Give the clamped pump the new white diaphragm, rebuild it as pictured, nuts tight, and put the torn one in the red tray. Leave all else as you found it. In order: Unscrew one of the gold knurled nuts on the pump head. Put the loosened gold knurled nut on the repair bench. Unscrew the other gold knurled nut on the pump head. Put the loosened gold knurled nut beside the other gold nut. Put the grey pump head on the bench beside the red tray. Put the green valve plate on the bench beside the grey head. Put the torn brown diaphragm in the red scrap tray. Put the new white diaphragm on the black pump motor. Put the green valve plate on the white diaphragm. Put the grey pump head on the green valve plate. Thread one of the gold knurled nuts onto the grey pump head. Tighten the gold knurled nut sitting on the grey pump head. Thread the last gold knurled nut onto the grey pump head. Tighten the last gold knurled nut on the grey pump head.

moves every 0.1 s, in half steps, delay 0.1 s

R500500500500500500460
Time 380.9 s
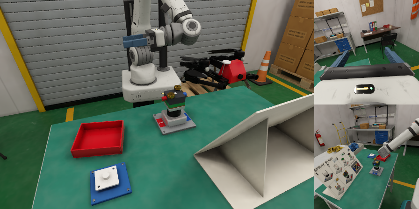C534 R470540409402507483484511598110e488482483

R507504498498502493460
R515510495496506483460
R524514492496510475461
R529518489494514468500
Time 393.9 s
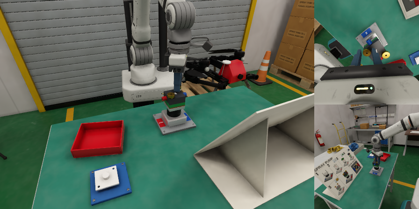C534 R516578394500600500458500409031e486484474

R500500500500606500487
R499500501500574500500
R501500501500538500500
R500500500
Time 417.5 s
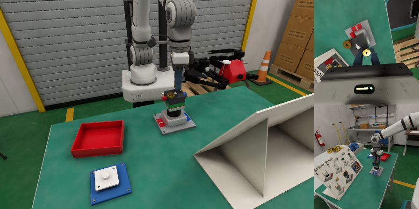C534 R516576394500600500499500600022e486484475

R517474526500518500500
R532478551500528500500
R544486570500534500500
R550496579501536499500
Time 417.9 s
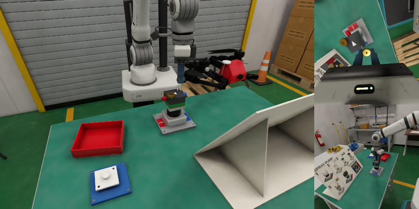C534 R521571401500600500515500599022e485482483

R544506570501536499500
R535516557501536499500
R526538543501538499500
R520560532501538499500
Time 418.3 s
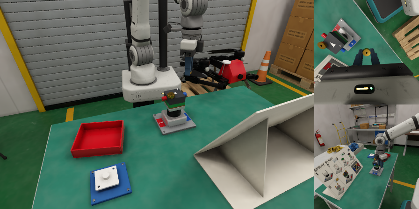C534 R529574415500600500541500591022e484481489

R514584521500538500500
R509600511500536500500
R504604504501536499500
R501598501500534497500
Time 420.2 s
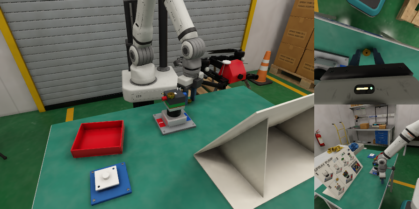C534 R532609419500600501577500564038e495486474

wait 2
R500482500500504500500
R500460500500510500500
R500432500500520500500
R500412500500528500500
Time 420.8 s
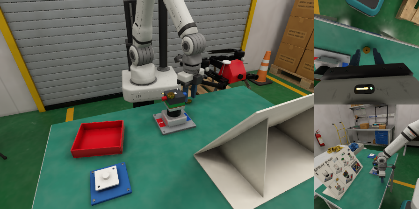C534 R532604419500600501580500560038e493485476

R500398497500532500500
R497394494500534500500
R492400488500536500500
R486414479500536500500
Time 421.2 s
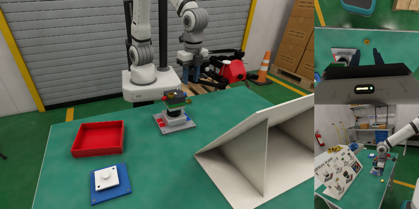C534 R532582418500600500592500540038e486482486

R480438468500538500500
R474464457500538500500
R465484441500536500500
R457496425500534500500
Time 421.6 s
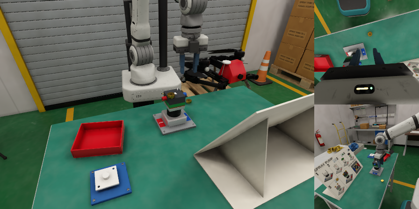C534 R526570409501600500600499510038e484482486

R450500416500534500500
R445502409499536501500
R445502409499534501500
R450502416500530500500
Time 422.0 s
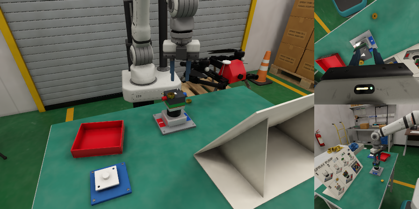C534 R515570390500600500599500484038e486484474

R462506438500526500500
R476510461499530501500
R491506483499556501500
R497502494500586500500
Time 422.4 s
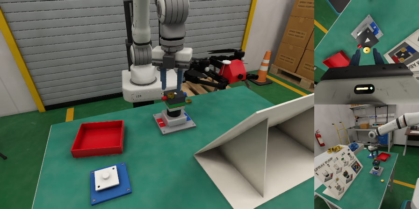C534 R509572381500600500593500464038e486487467

R500500500499602499500
R501500501499606499500
R501498501500606500500
R500500500500606500500
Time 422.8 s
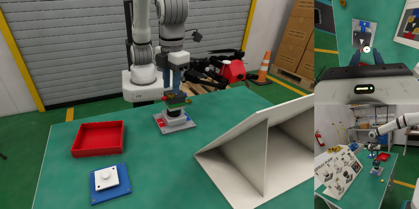C534 R509572381500600500535500407038e486487466

R500500500500606500500
R499500501499606499500
R500500500499606499500
R500500500500606500500
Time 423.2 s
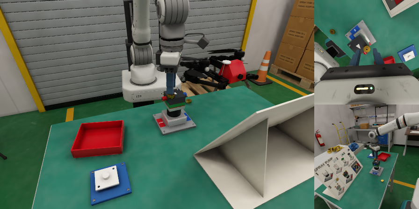C534 R509572380500600500459500409038e486487467

R500500500501606499500
R500500500499600499500
R500498500500564500500
R501498501500524500500
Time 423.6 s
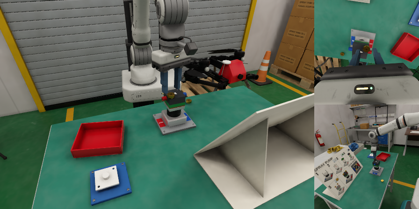C534 R509572380500600500412500453038e486487466

R500500500
hold
hold
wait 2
R500512500500500500496
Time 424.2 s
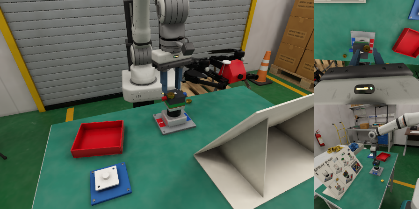C534 R509572380500600500411500454038e486487467

R500526500
R500530500
R500526500
R499514501
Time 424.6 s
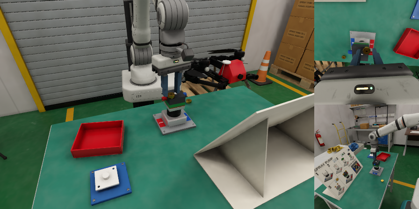C534 R509577380500600500411500454034e486487465

hold
hold
R500500500500500500480
hold
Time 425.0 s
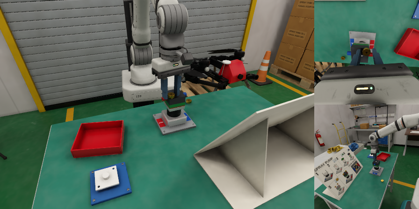C534 R509578381500600500411500454034e486487465

hold
hold
hold
hold
R500498500500452500500
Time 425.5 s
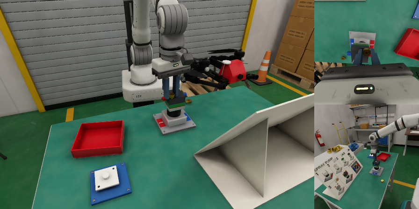C534 R509578380500600500411500454023e486487465

R500498500500406500500
R500498500500388500500
R501498499499386501500
R503498500499386501500
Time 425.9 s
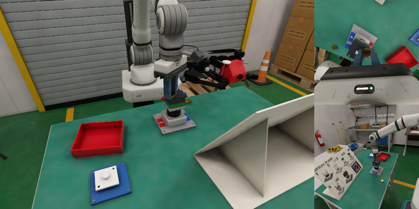C534 R509578380500600500447500415023e486487465

R501498501499386501500
R501498501500386503500
R501498501500386503500
R503498503500386500500
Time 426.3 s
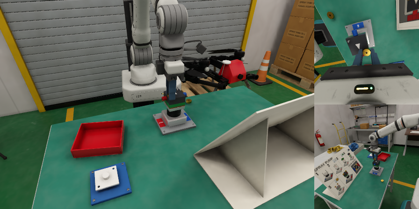C534 R509578380500600500538500407023e486488465

R503498503500386500500
R502498504501386501500
R502498504501386501500
R502498504501386501500
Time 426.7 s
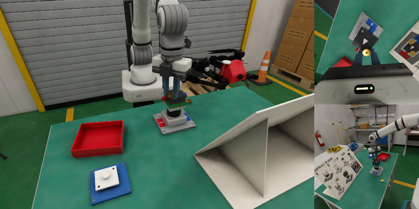C534 R509578380500600499590500456023e486487465

R500498503501388501500
R500498503501388501500
R500498503501386501500
R499498504500386503500
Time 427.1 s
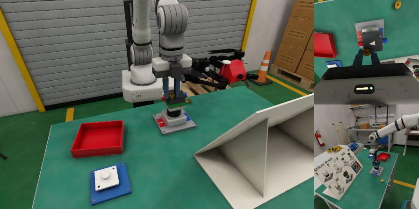C534 R509578380501600500589499546023e486488464

R497498503500386503500
R497498503500386503500
R499498501500386503500
R500498500499386501500
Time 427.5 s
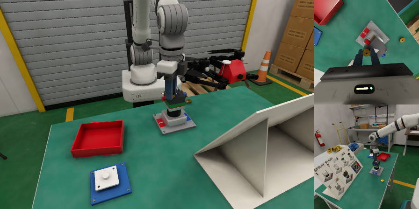C534 R509578380500600500525500597022e486488464

R500498500499386501490
R500498500499386501500
R500498500499386501500
R500498500499386501500
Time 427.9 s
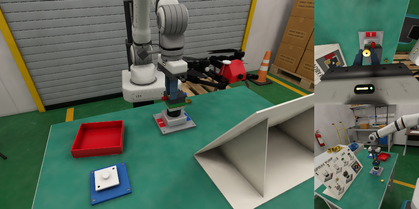C534 R509578380500600500445500583022e486488464

R500498500500386500500
R500498500500386500500
R500498500499396501510
R500498500499442501509
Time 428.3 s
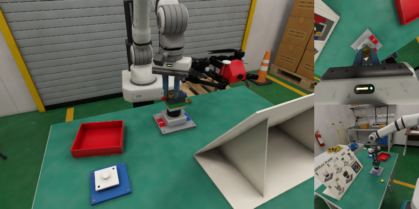C534 R509578380500600500401500515022e486488465

R500498500500496500500
R500498500500552500500
R499500501500590500500
R500500503500608500500
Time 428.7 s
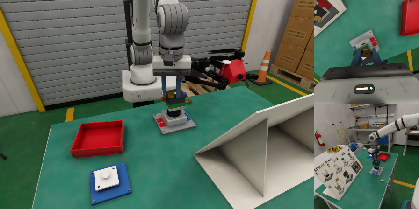C534 R509578380500600500401500515031e486488465

R500500500501610499500
R500500500501610499500
R500500500500612500500
R500498500500612500500
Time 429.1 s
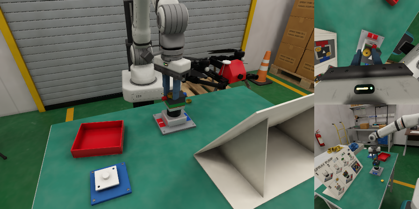C534 R509578380500600500451500587031e486488464

R500498500499610499500
R500500500499610499500
R500500503500610500500
R500500500501610499500
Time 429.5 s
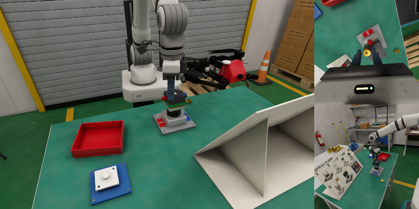C534 R509578380500600499529501596031e486487465

R499500499501612499500
R500500500500612500500
R501500501500610500500
R500500500499610499500
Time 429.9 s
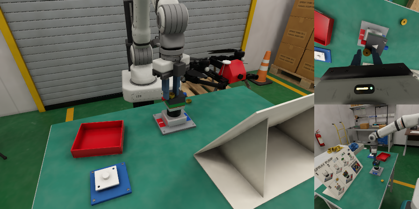C534 R509578380500600500585500553031e486488464

R499500499499612499500
R500498500500612497500
R501500501501610499500
R499500501500610500500
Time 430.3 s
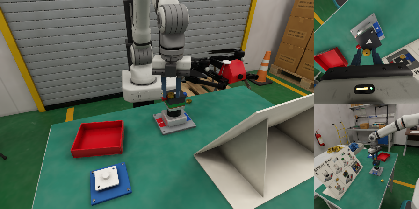C534 R509578380500600500593500464031e486488465

R500500500500610500500
R500498500499610499500
R500500500499612499500
R500500500500612497500
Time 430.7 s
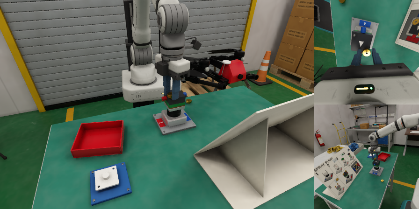C534 R509578380500600500539500408031e486487465

R500500500501610499500
R500500500500610500500
R500500500500610500500
R499498501499610499500
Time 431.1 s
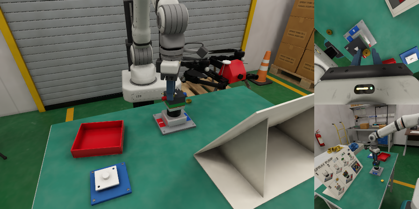C534 R509578380500600500469500405031e486488464

R500500500499606499487
R501500501500574500500
R500500500500538500500
R500500500500514500500
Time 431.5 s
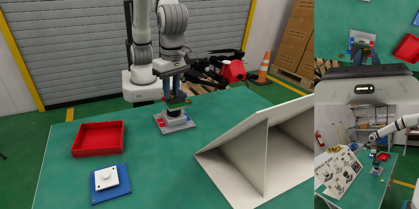C534 R509578380500600500414500448024e486488465

hold
R500500500500500500492
hold
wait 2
R500498500500454500500
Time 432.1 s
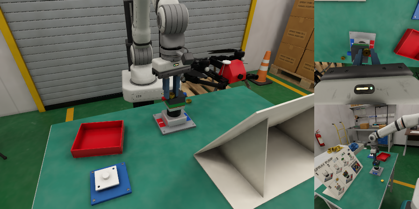C534 R509578380500600500411500454023e486488465

R500498500500406500500
R500498500500388500500
R500498500501388501500
R500498500500386503500
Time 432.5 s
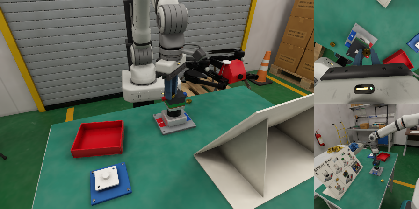C534 R509578380500600500456500410023e486488465

R500498500499386501500
R500498500500386500500
R500498500500386500500
R500498500500386500500
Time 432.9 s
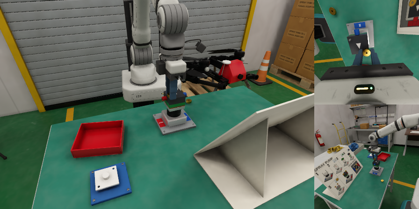C534 R509578380500600500547500412023e486488465

R500498500499386501500
R500498500499386501500
R500498500500386500500
R500498500501386501500
